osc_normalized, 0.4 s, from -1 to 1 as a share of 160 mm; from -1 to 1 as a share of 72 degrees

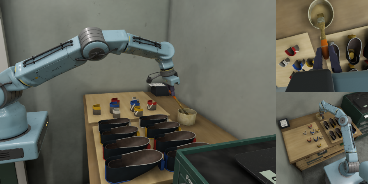R 775 -25 164, 25 -3 -97, -2 -100 2, 16. Camera 357 -820 416, 29 92 -28, 96 -29 3

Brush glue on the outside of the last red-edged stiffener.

[-0.040, -0.003, 0.130, 0.000, 0.000, 0.000, 1.00]
